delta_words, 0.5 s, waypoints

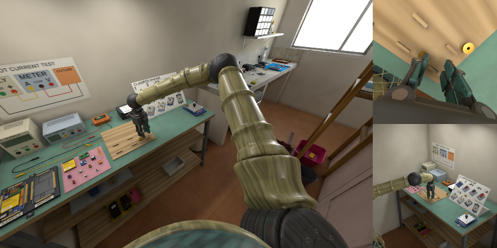R -279 580 640, 1 100 0, 45 0 89, 38. Base. Camera 634, 0 62 78, 100 0 0

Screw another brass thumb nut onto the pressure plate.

R left 16 down 1 near 17 ccw 49 B500500500
